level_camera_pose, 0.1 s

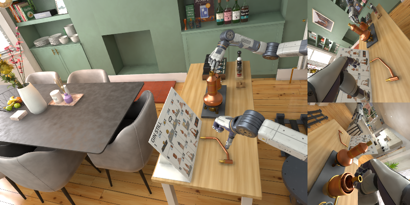R 254 687 1201, -32 95 1, -53 -17 -83, 12, tips 15 34 124, 24 60 125, 6 63 125, -10 42 56, -22 41 51. L 154 688 634, -33 94 10, 10 14 -98, 90, tips 15 6 125, 24 -99 126, 7 -99 126, -10 -40 66, -21 -39 59. Base. Camera 899, -13 58 81, 98 21 0
R564672550468595501447483417012t500500500i500500500m500500500r500500500l500500500 L538672409467594510510514402090t500500500i500500500m500500500r500500500l500500500 B500500500

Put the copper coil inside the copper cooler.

R564675550468595501447483417000t502526489i498488495m500487495 L538672408467594510510514402090m500499500r500500499
